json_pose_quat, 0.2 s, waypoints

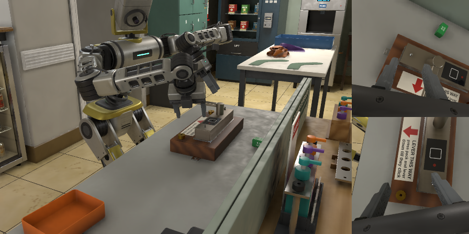R 496 -189 132, -18 49 -85, 87 48 10, 74. L 459 21 164, 56 16 -81, 36 -93 6, 44. Base. Camera 1082 -1039 493, -57 75 -34, 79 61 0
{"right": {"position": [0.496, -0.189, 0.132], "rotation": [0.209, -0.477, -0.835, -0.177], "gripper": 0.074}, "left": {"position": [0.459, 0.021, 0.164], "rotation": [0.027, -0.935, -0.183, -0.304], "gripper": 0.044}, "base": [0.000, 0.000, 0.000]}

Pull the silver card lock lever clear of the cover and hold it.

{"right": {"position": [0.507, -0.177, 0.134], "rotation": [0.252, -0.511, -0.794, -0.212]}, "left": {"position": [0.474, -0.001, 0.165], "rotation": [0.033, -0.921, -0.138, -0.364]}}
